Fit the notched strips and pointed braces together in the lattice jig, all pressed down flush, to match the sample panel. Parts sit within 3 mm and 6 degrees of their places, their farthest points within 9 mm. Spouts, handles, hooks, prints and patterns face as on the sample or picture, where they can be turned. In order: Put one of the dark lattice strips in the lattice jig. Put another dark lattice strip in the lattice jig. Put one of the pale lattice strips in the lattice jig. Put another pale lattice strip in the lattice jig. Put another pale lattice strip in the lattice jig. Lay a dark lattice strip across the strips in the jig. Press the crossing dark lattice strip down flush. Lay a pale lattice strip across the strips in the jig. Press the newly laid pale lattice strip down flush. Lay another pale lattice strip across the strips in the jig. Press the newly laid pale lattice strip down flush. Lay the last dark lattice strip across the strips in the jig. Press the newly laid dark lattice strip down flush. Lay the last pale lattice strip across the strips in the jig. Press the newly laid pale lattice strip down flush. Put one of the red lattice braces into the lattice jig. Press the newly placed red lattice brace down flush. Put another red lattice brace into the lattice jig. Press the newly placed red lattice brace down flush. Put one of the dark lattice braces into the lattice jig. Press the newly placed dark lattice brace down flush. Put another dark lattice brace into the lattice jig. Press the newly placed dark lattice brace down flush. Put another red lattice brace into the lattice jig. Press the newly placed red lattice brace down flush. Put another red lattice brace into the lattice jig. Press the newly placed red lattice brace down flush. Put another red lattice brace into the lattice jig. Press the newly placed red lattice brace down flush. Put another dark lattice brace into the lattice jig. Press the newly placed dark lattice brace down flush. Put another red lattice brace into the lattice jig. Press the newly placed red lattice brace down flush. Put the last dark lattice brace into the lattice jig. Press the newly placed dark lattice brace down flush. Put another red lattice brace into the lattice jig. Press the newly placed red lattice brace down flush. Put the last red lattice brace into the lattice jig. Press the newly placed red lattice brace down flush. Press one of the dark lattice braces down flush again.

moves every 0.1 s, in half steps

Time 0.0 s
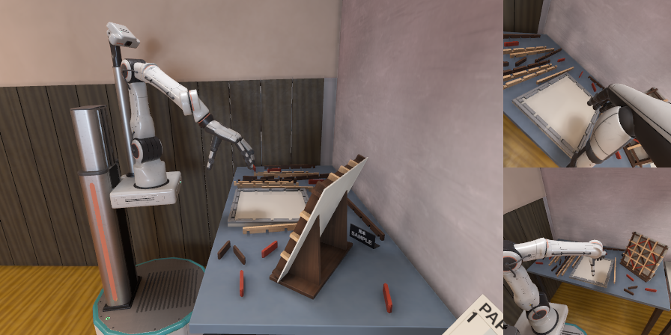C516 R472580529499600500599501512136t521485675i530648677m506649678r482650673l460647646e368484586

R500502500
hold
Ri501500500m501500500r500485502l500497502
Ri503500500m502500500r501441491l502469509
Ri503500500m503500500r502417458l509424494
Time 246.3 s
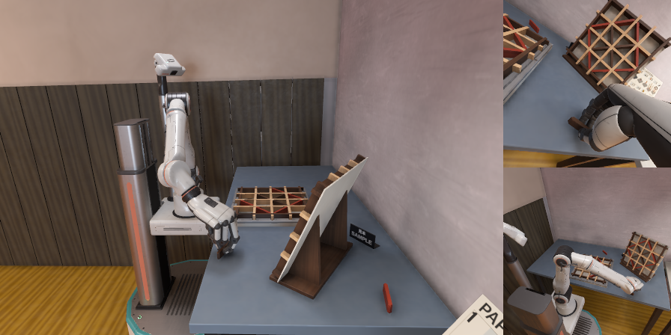C516 R470630458506600498593494463005t522553676i533580678m509579678r486558584l470558576e420520557

R499496502
R499486502r499501497l500501497e500486500
R500476500e501472498
R500468500r499502498l500501499e501462496
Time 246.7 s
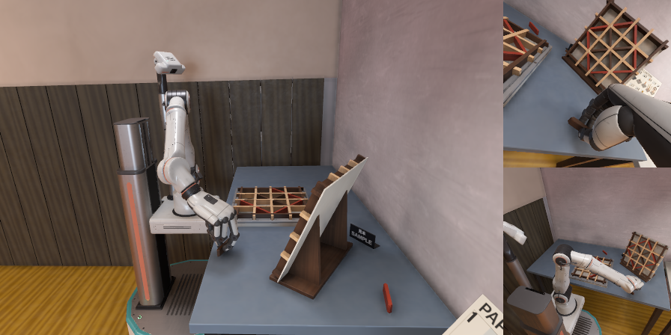C516 R470628458506600498593494463005t521553676i533580678m509579678r486559581l469559573e420517557

R500462500e501460498
R500452500e499458502
R500450500e499458504
R499456502e499458502
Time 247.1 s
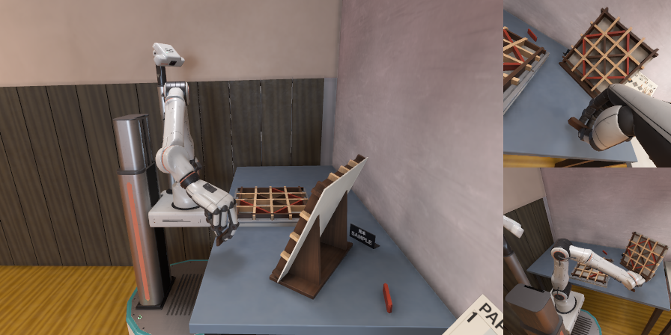C516 R470617458506600498593494463005t521553676i533580678m509579678r486560580l469560572e420508558

R500456500e500458500
R500456500e500458500
R500460500e501458498
R502464501e501458498
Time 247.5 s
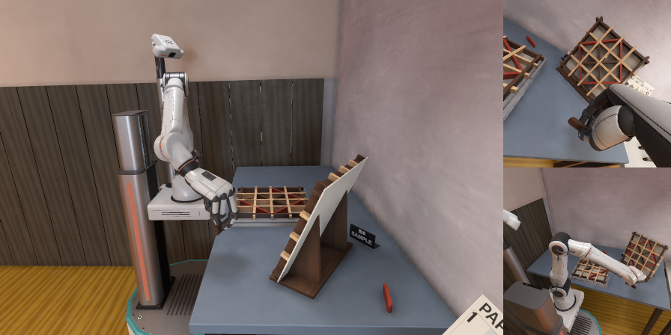C516 R470607458506600498593494463005t521553676i533580678m509579678r486560580l469560572e419498558

R502460501e501458498
R499462502e500458500
R499460502e500458500
R500458500e500458500
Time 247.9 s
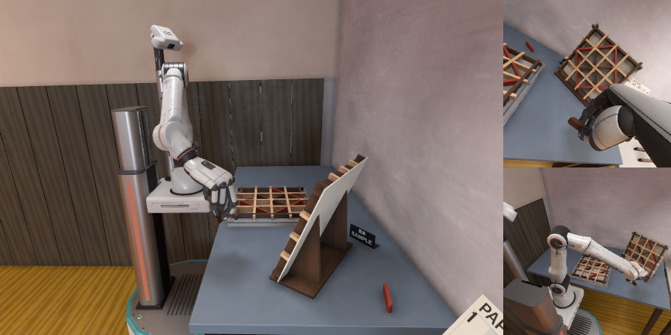C516 R470598458506600498593494463005t521553676i533580678m509579678r486560580l469560572e419489558

R500458500e500458500
R500460500e500458500
R499462502e501460498
R500462500e501458498
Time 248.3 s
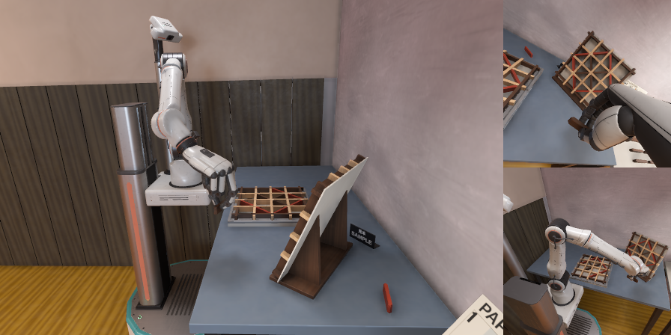C516 R470589458506600498593494463005t521553676i533580678m509579678r486560580l469560572e419480558

R500462500e501458498
R500460500e501458498
R499458502t500518493r500501499e500458500
R499460502e500458500
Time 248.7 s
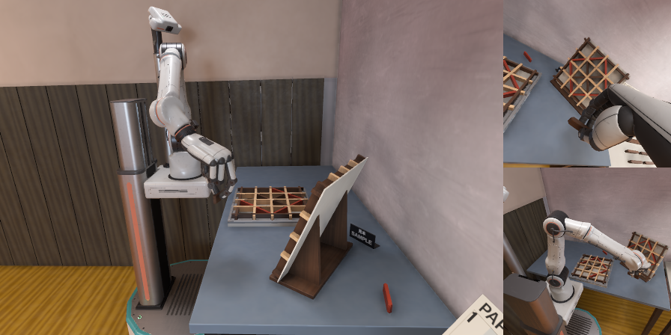C516 R470581458506600498593494463005t521553676i533580678m509579678r486560580l469560572e419471558

R499466502e501460496
R500476500e502462492
R500486500e502476494
hold
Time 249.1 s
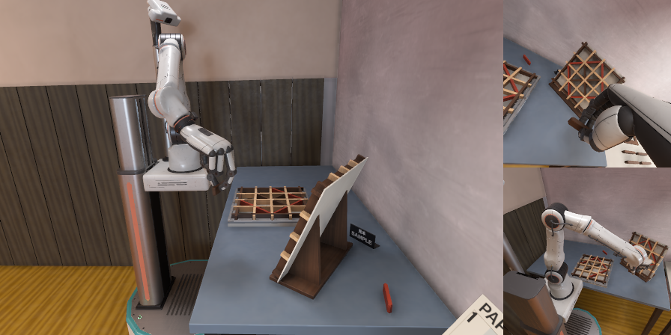C516 R470574458506600498593494463005t521553676i533580678m509579678r486561579l469560572e420463557

R501500502
hold
hold
hold
B500499500
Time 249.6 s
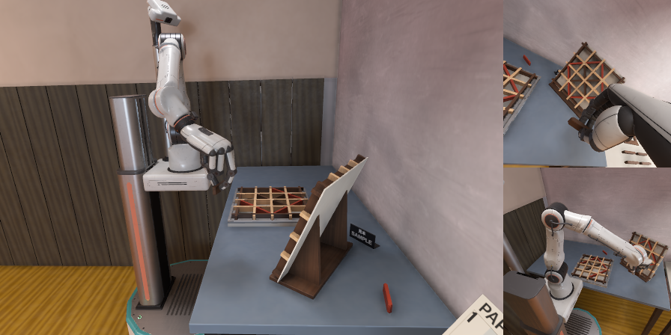C516 R470574458506600498593494463005t521553676i533580678m509579678r486561579l469560572e420463557

B501494500
B503485500
B506475500
B508465499
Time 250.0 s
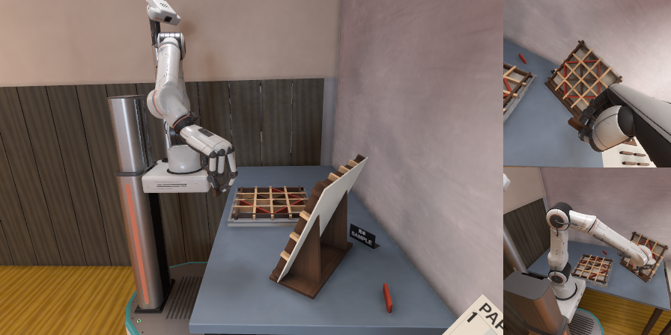C516 R471573451506600497593494463005t521553676i533580678m509579678r486561579l469560572e421463552

B509457499
B511450499
B512444500
B513439499
